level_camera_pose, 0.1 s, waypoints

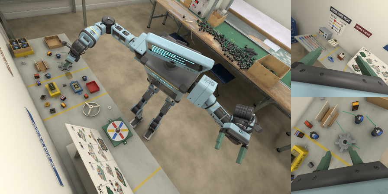R -372 888 854, -49 87 6, 13 0 99, 54. L 503 580 184, -43 32 -84, -90 -22 38, 110. Base. Camera 968, 19 79 58, 97 -23 0
R407722463451587506513500599054 L626645296457532416410478538110 B500500500

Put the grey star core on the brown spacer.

R400722471452587512524500597054 B500501500
